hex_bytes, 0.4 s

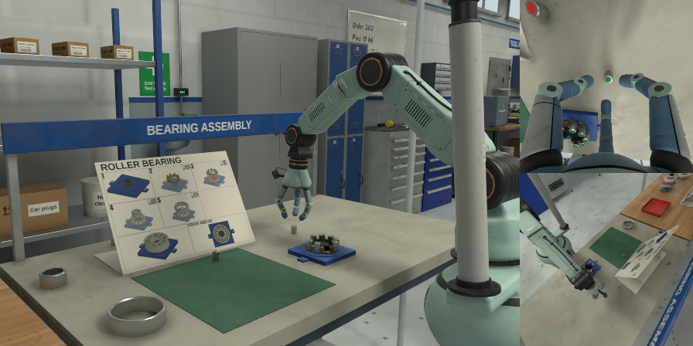R 112 381 1453, -6 100 -1, 95 6 30, 44, tips 0 -30 146, 26 15 146, -26 15 147. Base. Camera 1327, 0 17 99, 100 -1 0

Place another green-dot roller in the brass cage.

80680582575A7D67BAB06800800800800800800800800800800800800
